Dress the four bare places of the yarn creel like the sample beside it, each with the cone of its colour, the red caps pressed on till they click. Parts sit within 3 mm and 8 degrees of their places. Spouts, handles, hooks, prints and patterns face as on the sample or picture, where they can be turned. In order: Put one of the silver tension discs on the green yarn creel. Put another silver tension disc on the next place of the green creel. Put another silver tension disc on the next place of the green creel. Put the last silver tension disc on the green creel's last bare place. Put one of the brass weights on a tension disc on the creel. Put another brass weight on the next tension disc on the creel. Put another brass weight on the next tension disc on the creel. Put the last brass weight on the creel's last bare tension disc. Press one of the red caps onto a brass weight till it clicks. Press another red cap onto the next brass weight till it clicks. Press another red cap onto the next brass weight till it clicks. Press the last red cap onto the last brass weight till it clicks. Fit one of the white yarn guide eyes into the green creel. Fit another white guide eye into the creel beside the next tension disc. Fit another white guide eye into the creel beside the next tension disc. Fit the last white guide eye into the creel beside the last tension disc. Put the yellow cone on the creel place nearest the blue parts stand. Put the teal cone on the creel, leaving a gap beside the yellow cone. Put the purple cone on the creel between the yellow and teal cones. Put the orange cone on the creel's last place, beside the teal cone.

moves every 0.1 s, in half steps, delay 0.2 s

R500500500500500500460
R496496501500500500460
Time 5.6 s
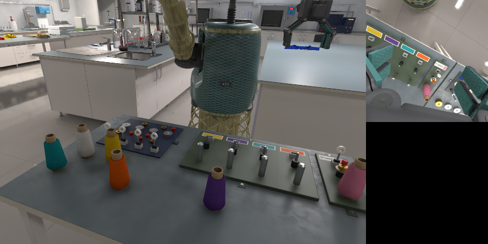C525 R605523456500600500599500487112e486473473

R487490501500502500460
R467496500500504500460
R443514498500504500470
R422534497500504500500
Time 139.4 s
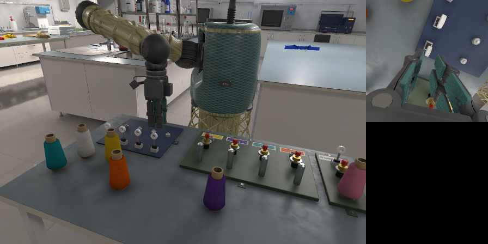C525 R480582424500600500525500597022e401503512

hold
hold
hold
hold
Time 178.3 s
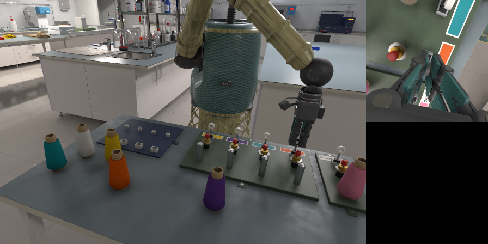C525 R600595420500600500533500594007e521466477

R500512500
R500504500500500500514
R500502500
hold
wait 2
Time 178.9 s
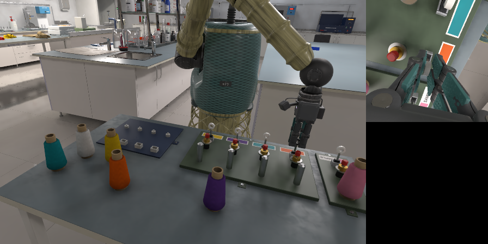C525 R600595420500600500533500594020e521466477

hold
hold
R500486502
R498470501
R496442501
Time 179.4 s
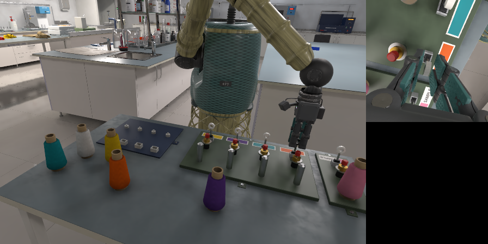C525 R600595420500600500533500594022e521466477

R492422500500500500522
R469414498
R445420496
R419442496
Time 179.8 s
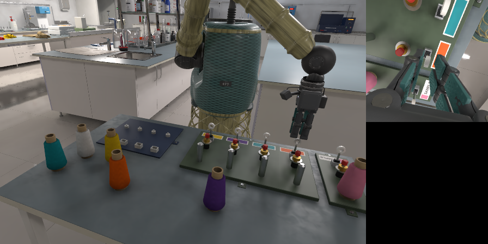C525 R599584420500600500533500594022e518461481

R403464494
R396482494
R394492493
R394500493
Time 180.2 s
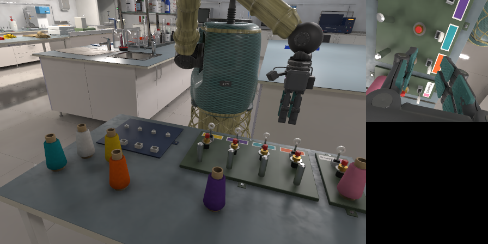C525 R583570419500600499533501594044e502455487

R394500493
R394498493
R394498495
R392498493
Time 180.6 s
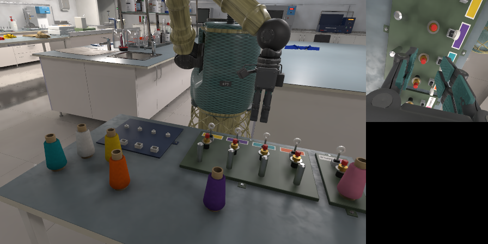C525 R560570417501600499533500594044e485453491

R394500493
R394500493
R394500493
R394498493
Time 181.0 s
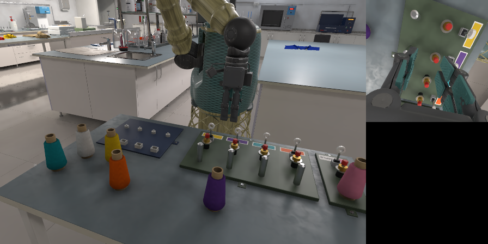C525 R537569415501600499533500594044e468454497

R394498493
R394498493
R394498493
R394498493
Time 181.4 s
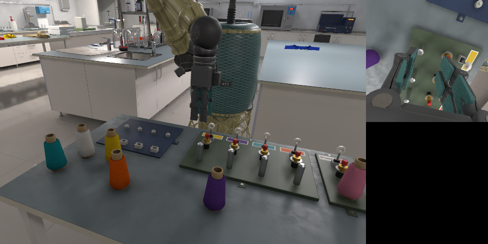C525 R514569414501600500533500594044e453456503

R394500493
R394500495501500502500
R394498493
R394498493
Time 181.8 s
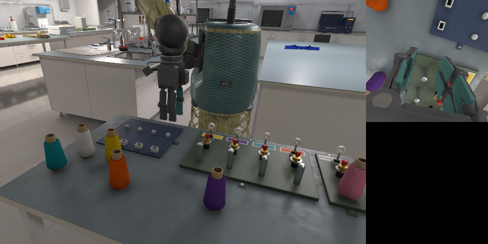C525 R491569412501600500533500594044e439460509

R394500493e445528527
R394500493
R396502494
R410514496
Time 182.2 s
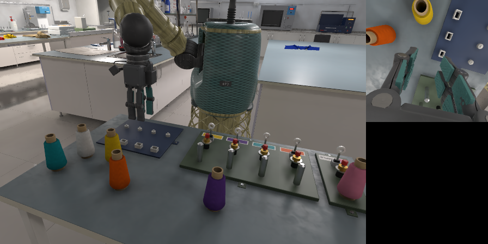C525 R468568411500600500533500594044e427465515

R429528496
R457534497
R482530497
R498516500
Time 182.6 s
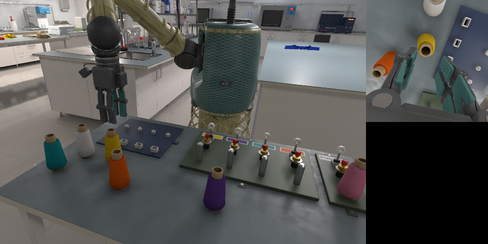C525 R448572410500600500533500594044e418471519

hold
hold
hold
hold
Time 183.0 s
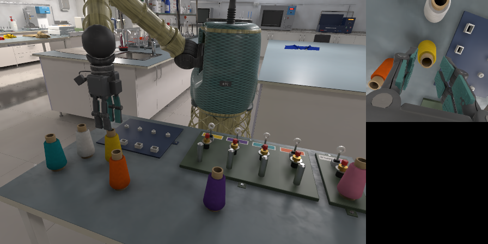C525 R445576409500600500533500594044e417473518

hold
R504498501
hold
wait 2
R502508499
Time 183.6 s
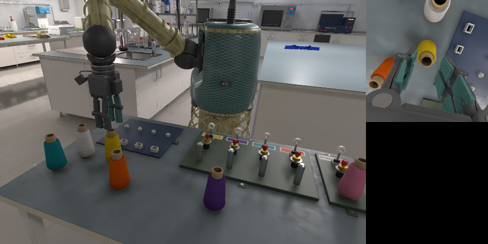C525 R446576409500600500533500594044e418473518

R502516499
R502524499
R502526500
R502524500
R502518500
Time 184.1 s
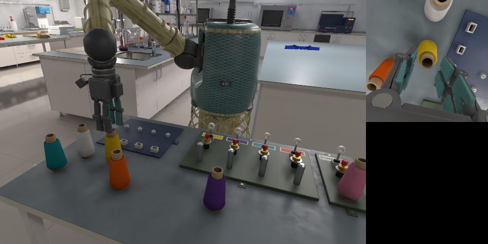C525 R446579409500600500533500594044e418474516

R502510500
R500504502
hold
R502500500500500500474
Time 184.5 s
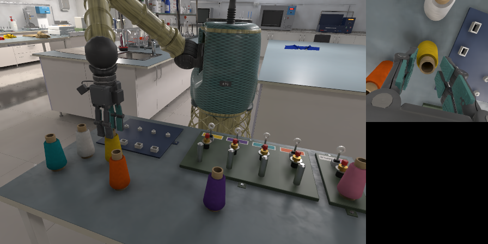C525 R446583409500600500533500594044e417475515

hold
hold
hold
hold
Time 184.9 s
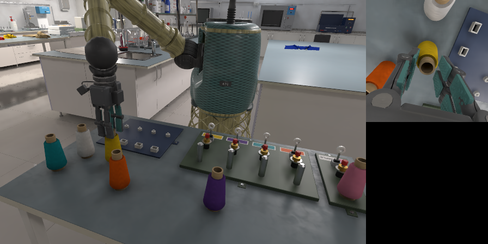C525 R446583409500600500533500594027e417475515

hold
R500498500500500500492
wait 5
R506488501
R512476501
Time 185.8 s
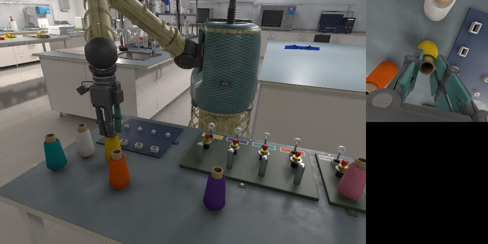C525 R446583409500600500533500594024e417475515

R535460501
R558450500
R579450498
R591458499
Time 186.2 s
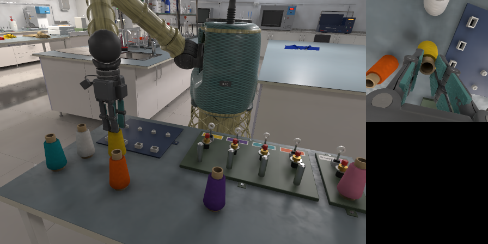C525 R451577409500600500533500594024e419473516

R598466498
R599468501
R599470501
R599470499
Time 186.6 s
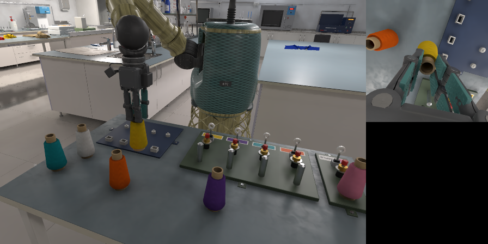C525 R470569409499600500533500594024e428466513

R599472499
R599472499
R599472499
R599474501
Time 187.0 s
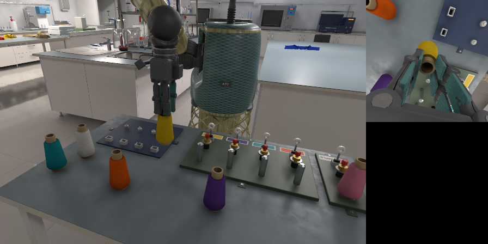C525 R492563409499600500533500594024e440459509

R593482501
R581492500
R552506499
R527514499
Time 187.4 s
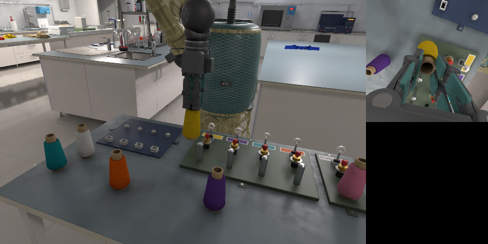C525 R512558409499600500533500594024e452455504

R510510501
R502502500
hold
hold
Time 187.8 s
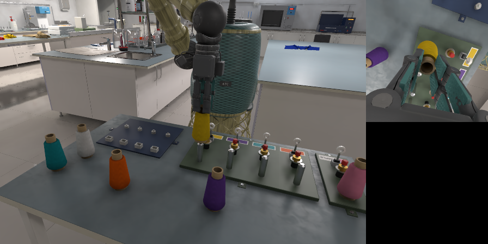C525 R518561409500600500533500594024e457455501

hold
hold
hold
R500500500
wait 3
R500502500
R500508500
R500514500
R500516500
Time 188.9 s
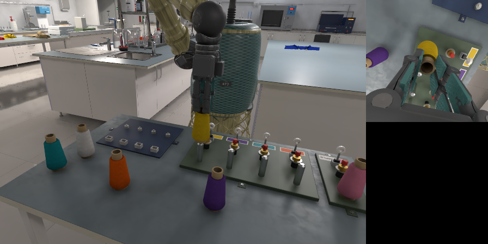C525 R517561409500600500533500594024e457455501

R500520500
R502524500
R502536500
R500546500
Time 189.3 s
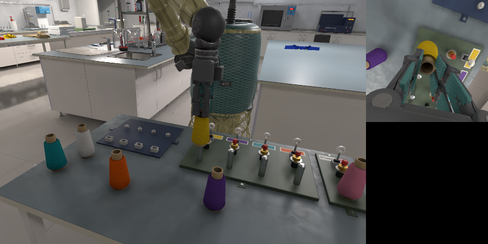C525 R517565409500600500533500594024e457456500

R500550500
R500546500
R500538500
R500528500
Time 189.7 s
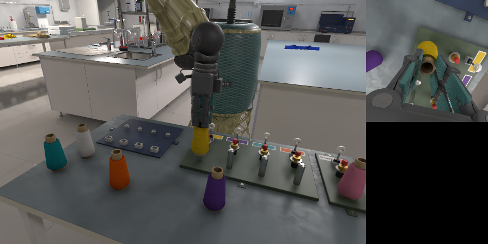C525 R517574409500600500533500594024e457458496

R500516500
R500510500
hold
hold
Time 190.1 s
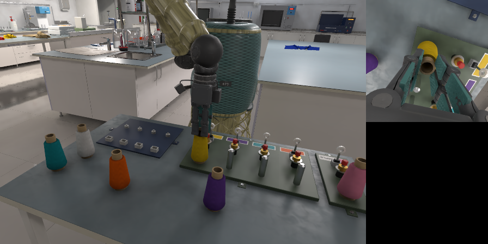C525 R517580409500600500533500594024e458461494

R500502500500500500520
hold
hold
hold
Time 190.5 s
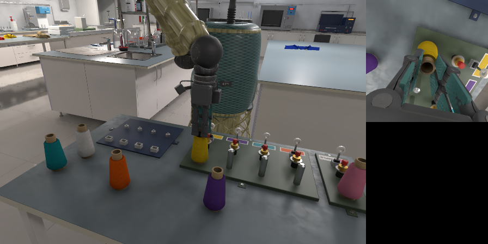C525 R517581409500600500533500594026e458461494

hold
hold
R500488502
R500470502
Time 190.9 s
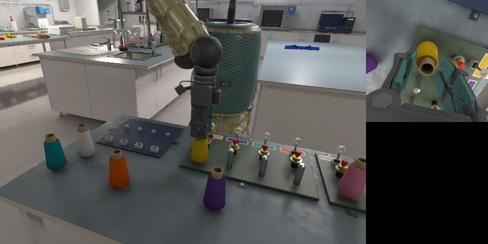C525 R517581409500600500533500594044e458461493

R494446500
R482428497
R455432497
R427450494
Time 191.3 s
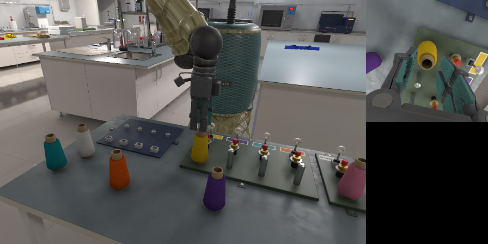C525 R516573409500600500533500594044e457459496

R405476490
R397494490
R393504489
R395506490
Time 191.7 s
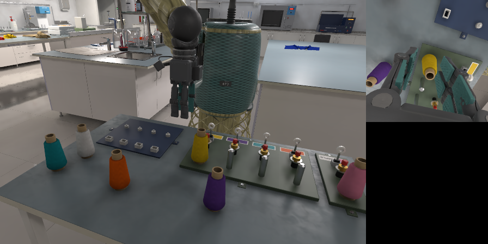C525 R500564407500600500533500594044e448458504

R395508492
R395508490e447528520
R393508489e450530518
R395508490e454528517
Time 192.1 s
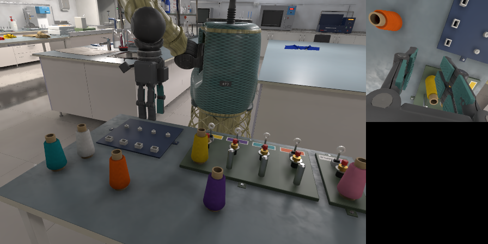C525 R477565405501600500533500594044e435463509

R395508490e459528516
R395508490500500502500e461528515
R395508492
R395508492
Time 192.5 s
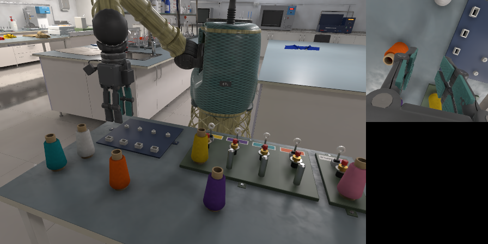C525 R454567402501600500533500594044e425469512

R395508490
R395506490
R395508490
R397508490
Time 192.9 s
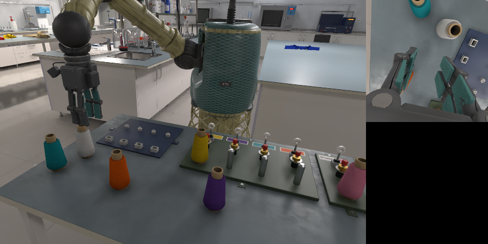C525 R430569400501600500533500594044e417476515

R405514492
R420522492
R450526495
R478524498
